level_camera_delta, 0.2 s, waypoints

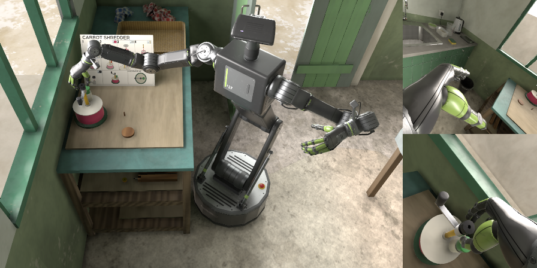R -574 1328 1427, 0 100 0, -92 0 -40, 39, tips 15 20 124, 23 74 125, 6 74 125, -10 40 64, -21 38 57. L 461 1118 941, -75 50 43, 49 -1 87, 96, tips 15 12 123, 21 -106 124, 4 -106 125, -13 -107 122, -28 -104 102. Base. Camera 1575, 2 77 64, 100 -3 0

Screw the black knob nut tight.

R499499500499462500501t500499500i500500500m501500500r500500501l500500501 L500500500500500500500 B500500500
